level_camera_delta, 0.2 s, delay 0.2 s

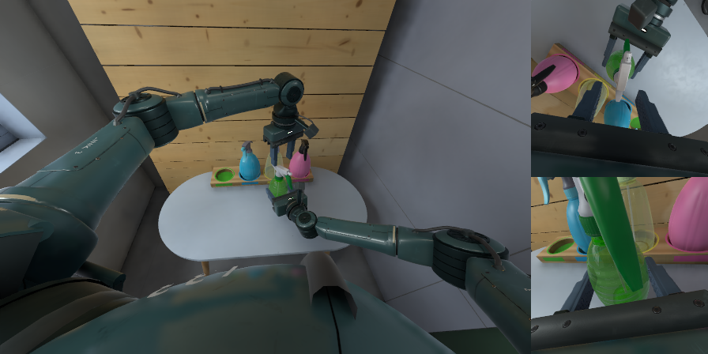R 47 520 435, -36 29 89, 93 0 37, 69. L 52 366 433, 0 100 -1, -83 0 -55, 50. Base. Camera 580, 0 72 69, 100 0 0

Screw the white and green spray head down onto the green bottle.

R500500500500500500494 L499504499500498501496 B500500500
